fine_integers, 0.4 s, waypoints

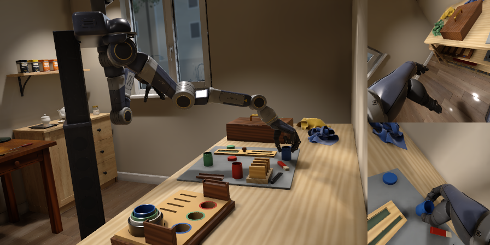R 702 -336 55, 0 0 -100, 90 -43 0, 33, tips 15 23 124, 24 70 125, 6 72 126, -10 40 65, -21 39 59. L 306 334 264, 0 0 -100, -97 -25 0, 96, tips 15 12 123, 21 -106 124, 4 -106 125, -13 -107 122, -28 -104 102. Base. Camera -69 -1398 432, 29 94 -18, 95 -31 -9
70248,-33579,5481,-26525,-16799,5,3327,1511,2273,12433,2360,7039,12526,615,7160,12553,-983,4023,6454,-2120,3904,5859,30608,33428,26411,24802,-19259,-25,9600,1502,1199,12308,2111,-10567,12423,400,-10621,12530,-1256,-10690,12154,-2816,-10437,10222,0,0,0

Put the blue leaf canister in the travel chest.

69251,-34190,8263,-26628,-16670,-59,1692,1638,4352,11823,2279,5944,12246,619,5966,12153,-979,4022,6003,-2020,3905,5559,30601,33336,26446,24723,-19413,-50,9600,1502,1198,12309,2112,-10566,12424,400,-10619,12530,-1257,-10690,12154,-2817,-10436,10223,25,33,8
